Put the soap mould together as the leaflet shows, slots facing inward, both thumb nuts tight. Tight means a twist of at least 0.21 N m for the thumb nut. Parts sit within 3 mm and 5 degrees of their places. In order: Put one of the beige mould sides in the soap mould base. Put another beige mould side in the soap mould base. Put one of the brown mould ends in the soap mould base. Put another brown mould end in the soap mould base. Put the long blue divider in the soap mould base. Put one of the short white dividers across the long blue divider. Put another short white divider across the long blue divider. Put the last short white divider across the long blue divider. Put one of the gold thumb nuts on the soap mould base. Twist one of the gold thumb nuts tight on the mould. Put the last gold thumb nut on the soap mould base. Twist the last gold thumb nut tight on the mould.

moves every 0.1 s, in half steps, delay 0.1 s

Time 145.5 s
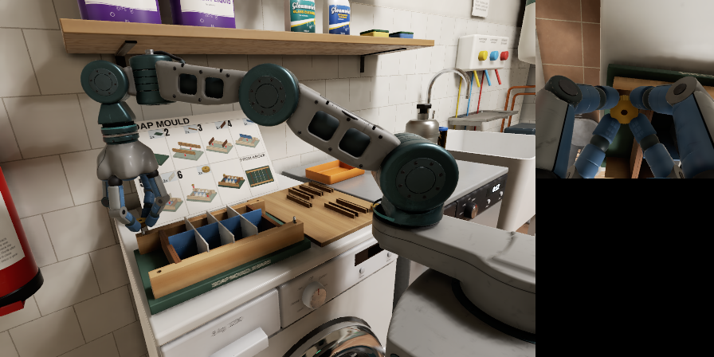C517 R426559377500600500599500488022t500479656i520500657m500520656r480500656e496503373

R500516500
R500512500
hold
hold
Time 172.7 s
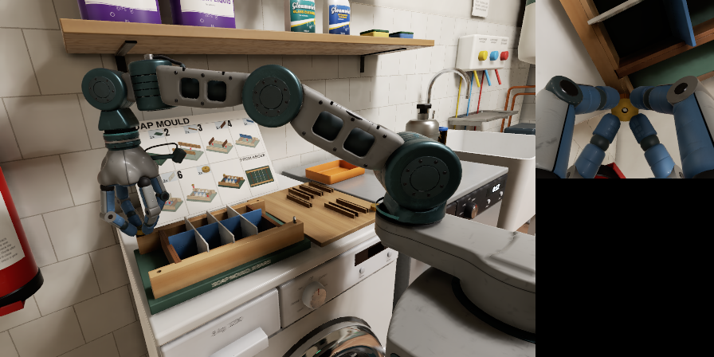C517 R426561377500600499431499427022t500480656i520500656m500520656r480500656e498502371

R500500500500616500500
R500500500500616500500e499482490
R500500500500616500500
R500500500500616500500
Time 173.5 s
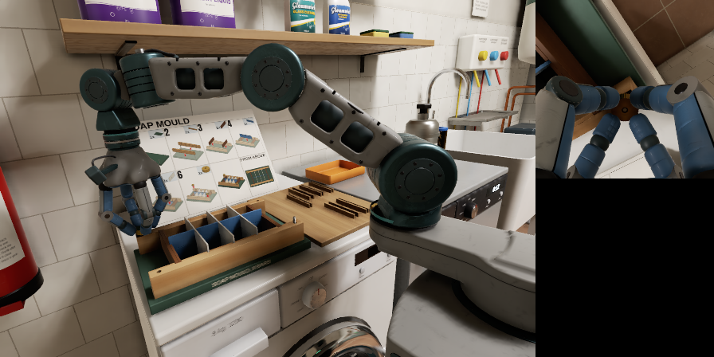C517 R426561377500600500440500580021t500480656i520500656m500520656r480500656e498497368

R500500500500618502500
R500500500500618502500
R500500500500616500500t500511495i482500491m500481490r519500490
R500500500500616500500
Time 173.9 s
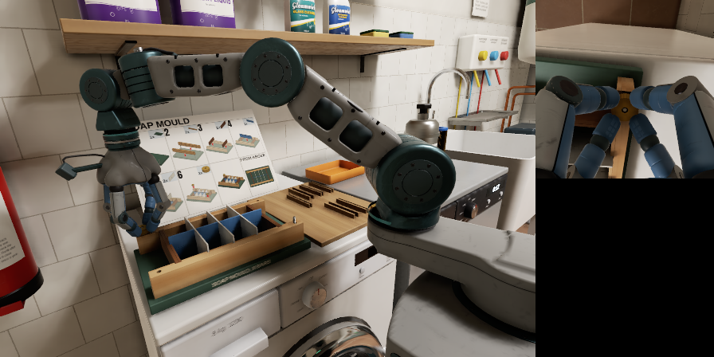C517 R426561377500600501523500597021t500480656i520500656m500520656r480500656e498495367

R500500500500604500500
R500500500500580500500
R500500500500552500500
hold
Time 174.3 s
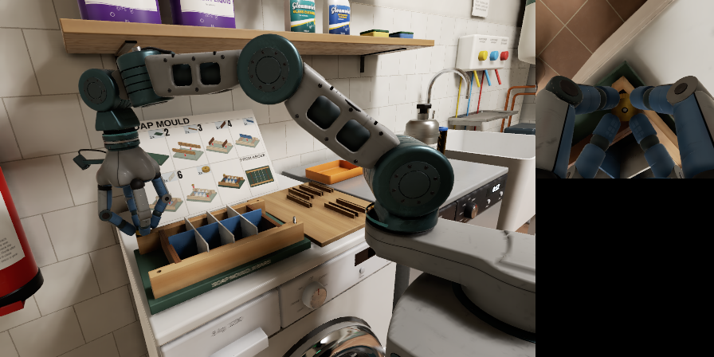C517 R426561377501600500585499552021t500480656i520500656m500520656r480500656e497494366

hold
R500500500500500500500
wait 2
Rt500505498i491500496m500491496r509500496
Rt500501500i501500500m500499500r501500500
Rt500498500i502500500m500502500r498500500
Rt500496500i504500500m500504500r496500500
Rt500496499i504500499m500504499r496500499
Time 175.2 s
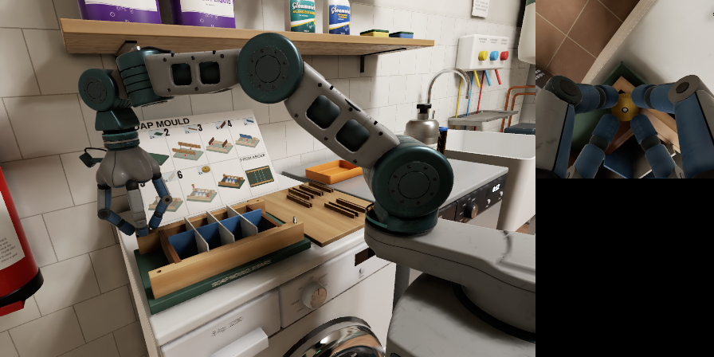C517 R426561377500600500588499547026t500477656i523500656m500523657r478500657e497494366

Rt500497500i503500500
Rt500497500i503500500m500503500r496500500
Rt500497501i503500501m500503501r497500501
R500498500500488500500m500503501r497500501
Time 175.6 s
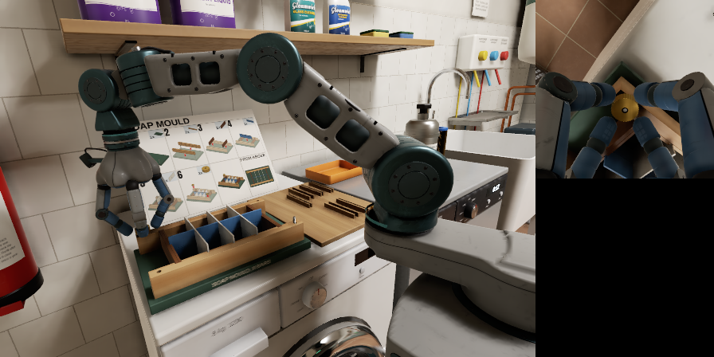C517 R426561377500600500588499547034t500473656i527500656m500526657r473500656e497494366

R500496500500464500500t500498501i502500501
R502494500500434500500
R502496502500406500500
R500500502500390500500
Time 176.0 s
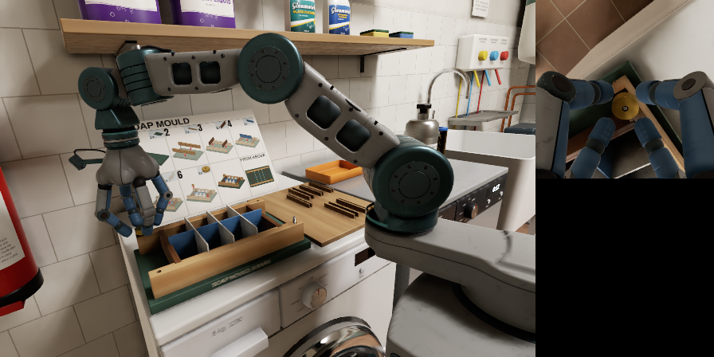C517 R426561377500600501558499581038t500471657i528500657m500528657r472500657e497494366

R500502500500384500500
R500500498500382500500
R500498500500382500500
R500500500500384500500
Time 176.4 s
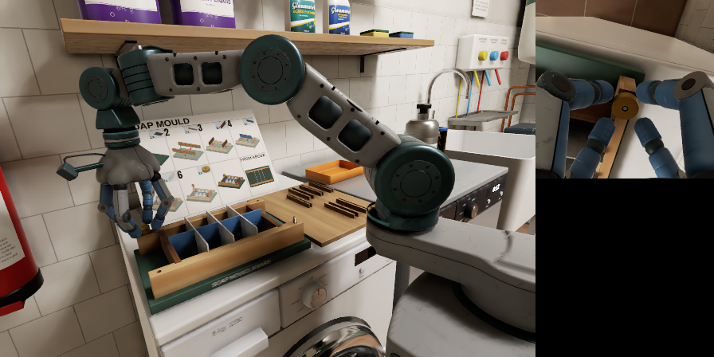C517 R426561377500600501486499599038t500471657i528500657m500528657r472500657e498494366

R500500500500384500500e501512510
R500498500500384500500
R500500502500384498500
R500500500500384498500
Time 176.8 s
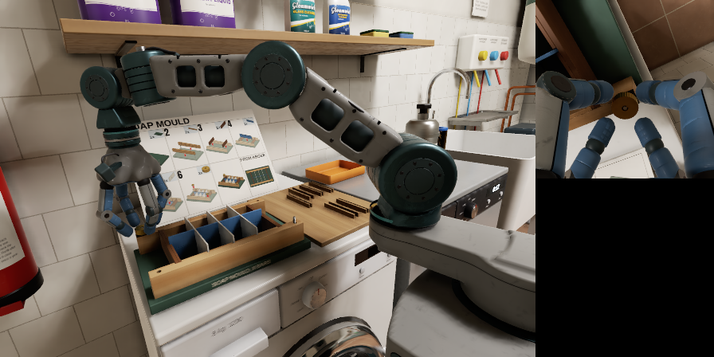C517 R426561377500600500410500543038t500471657i528500657m500528657r472500657e498496368

R500500498500382500500
R502500500500384500500e500518508
R500500500500384500500
R500500500500384500500
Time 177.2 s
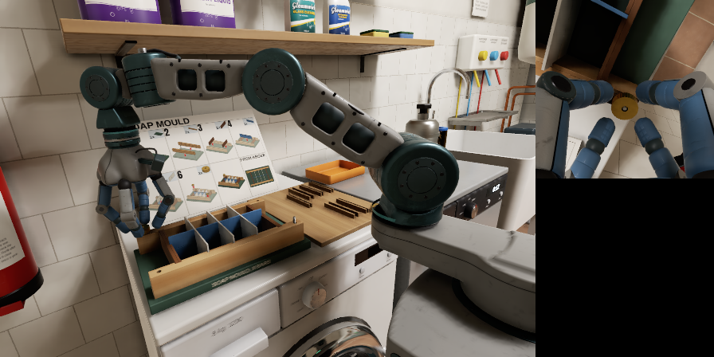C517 R426561377500600500405500469038t500471657i528500657m500528657r472500657e498498369

R500500500500384500500
R500500502500384500500
R500502502500384500500
R500502500500384500500
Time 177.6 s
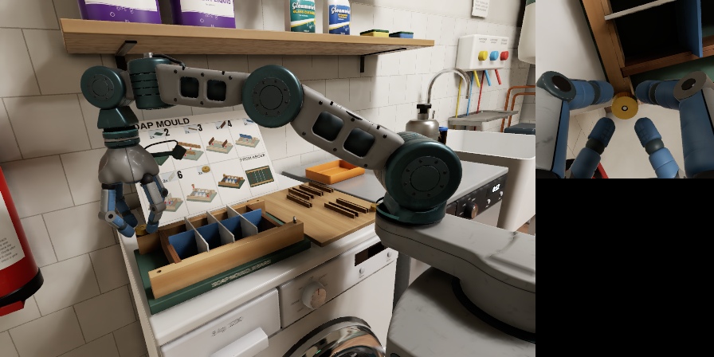C517 R426561377500600500463500407038t500471657i528500657m500528657r472500657e497504372

R502500498500384500500
R502500500500384500500
R500500500500384500500
R500502500500384498500
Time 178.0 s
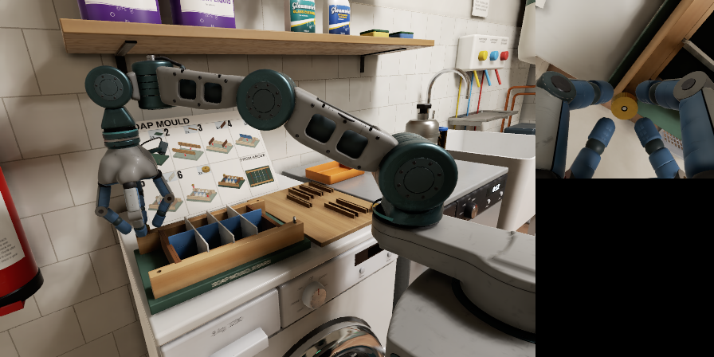C517 R426561377500600500557500418038t500471657i528500657m500528657r472500657e494505375

R500504500500384498500
R500504500498398500500
R500504500498422500500
R502504500500450500500
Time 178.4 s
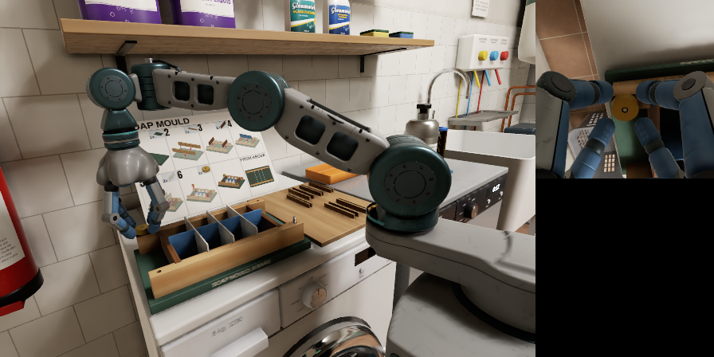C517 R426561377500600500598500478038t500471657i528500657m500528657r472500657e491505374

R500502500500478500500
hold
hold
hold
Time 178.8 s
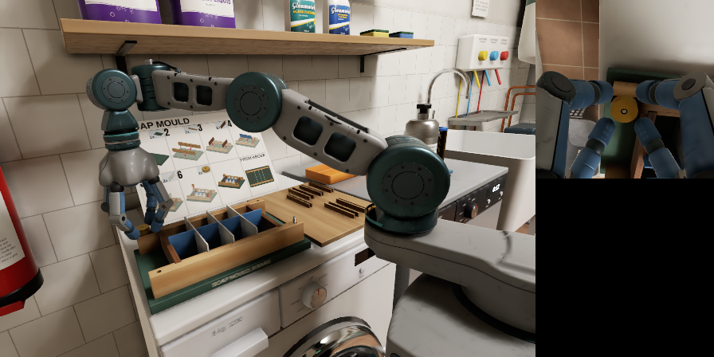C517 R426562377500600500599500488038t500471657i528500657m500528657r472500657e491505374

hold
Rt500504500i496500500m500496500r504500500
hold
Rt500505500i496500500m500496500
Rt500505500i495500500m500496500r504500500
Rt500502500i498500500m500498500r501500500
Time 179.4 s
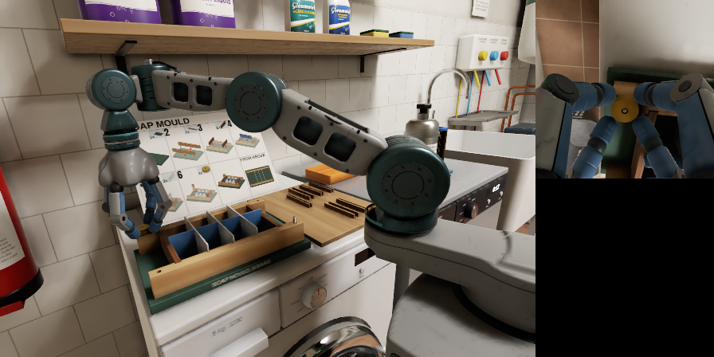C517 R426562377500600500599500488030t500476657i525500657m500525657r475500657e491505374

Rt500505498i491500497m500491497r509500497
Rt500511495i483500492m500483492r517500492
Rt500513494i480500490m500480490r520500490
R502498500500504500500i482500490
R502498500500522500500t500511494i483500491m500483491r517500491
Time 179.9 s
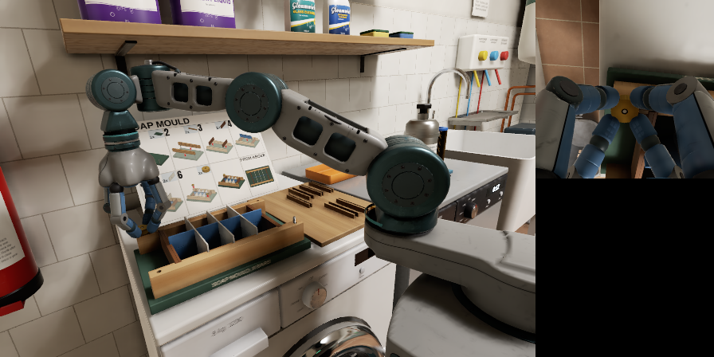C517 R426562377500600500599500488022t500479657i521500657m500521656r479500656e491505374

R500498500500546500500t500510495
R500498500500574500500i484500492m500484492r516500492
R502498500500596500500i483500491m500483491r517500491
R502498500500606500500
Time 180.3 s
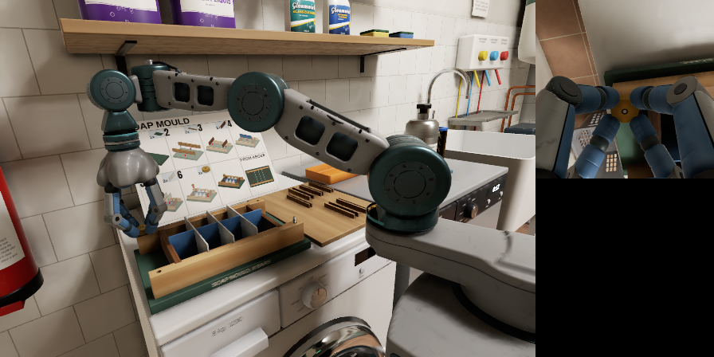C517 R426562377500600500586500448022t500480656i520500656m500521656r479500656e493505375

R500498500500608500500
R500498500500608500500
R500498500500608500500
R500498500502608500500t500511495i482500491m500482491r518500491
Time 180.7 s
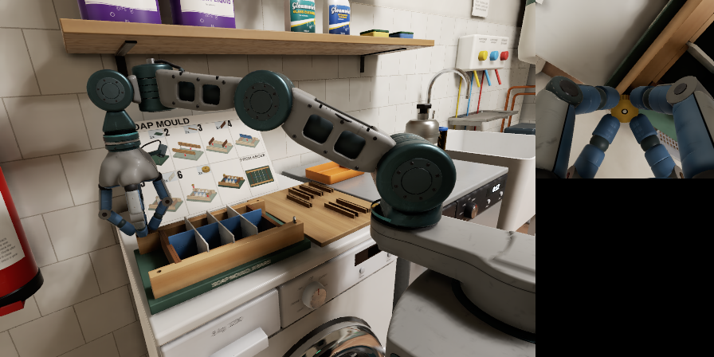C517 R426562377500600499522499402022t500479656i520500656m500521656r479500656e495505374

R500498500502608500500
R500498500500608500500
R500498500500608500500e511484479
R500498500500608500500
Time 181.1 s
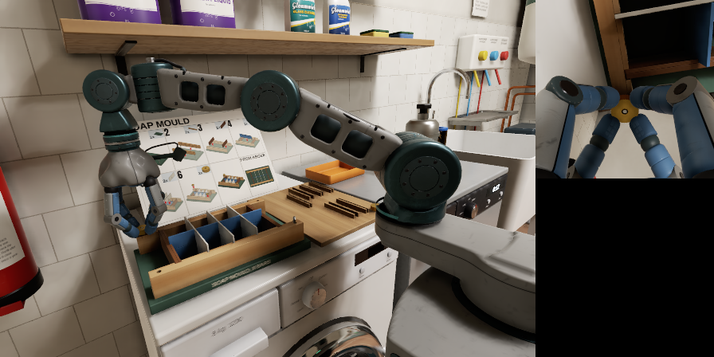C517 R426562377500600500453500412022t500480656i520500656m500521656r479500656e497505373

R500496500500608500500e503480488
R500498500500606500500
R500498500500608500500e501478490
R500498500500608500500
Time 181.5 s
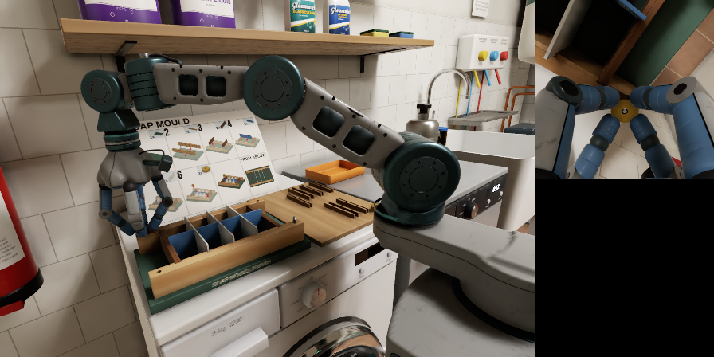C517 R426562377500600500401500483022t500479656i520500656m500521656r479500656e498499369

R500498500500608500500
R500496500500608500500
R500498500500608500500
R500498500500608500500e502496498
